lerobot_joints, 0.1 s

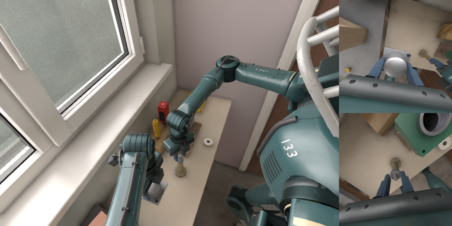R joints 85 15 -98 95 -95 81 -75, 420 1 139, 0 0 -100, -41 -91 0, 28. L joints 105 50 -102 114 99 -86 69, 411 197 246, -1 0 -100, 10 -99 0, 55. Torso joints 385. Base. Camera 203 372 817, 39 -59 -71, -87 -50 -7
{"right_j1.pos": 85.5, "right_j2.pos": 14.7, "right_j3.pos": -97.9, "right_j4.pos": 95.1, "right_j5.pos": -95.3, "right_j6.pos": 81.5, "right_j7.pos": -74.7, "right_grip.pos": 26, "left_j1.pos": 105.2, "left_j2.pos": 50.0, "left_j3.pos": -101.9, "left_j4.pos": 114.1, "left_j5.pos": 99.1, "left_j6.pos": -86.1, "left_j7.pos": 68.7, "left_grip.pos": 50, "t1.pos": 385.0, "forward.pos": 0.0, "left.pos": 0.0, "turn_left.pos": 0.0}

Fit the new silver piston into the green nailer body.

{"right_j1.pos": 85.6, "right_j2.pos": 14.6, "right_j3.pos": -97.8, "right_j4.pos": 95.1, "right_j5.pos": -95.2, "right_j6.pos": 81.6, "right_j7.pos": -74.7, "right_grip.pos": 0, "left_j1.pos": 105.3, "left_j2.pos": 50.0, "left_j3.pos": -101.9, "left_j4.pos": 114.1, "left_j5.pos": 99.2, "left_j6.pos": -86.2, "left_j7.pos": 68.7, "left_grip.pos": 43, "t1.pos": 385.0, "forward.pos": 0.1, "left.pos": 0.0, "turn_left.pos": 0.0}
